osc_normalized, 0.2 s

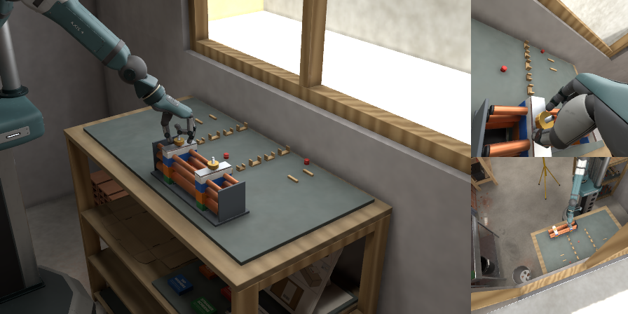R 405 490 146, 0 -1 -100, 59 80 -1, 23, tips 15 21 124, 15 74 125, 7 44 74. Base. Camera 1665 -190 853, -73 50 -47, 57 82 -1

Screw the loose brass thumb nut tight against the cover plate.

[0.000, 0.000, 0.000, 0.000, 0.000, 0.000, 0.62, 0.000, 0.031, 0.000, 0.000, -0.030, 0.000, 0.000, 0.000, 0.000, 0.000, 0.000, 0.000]
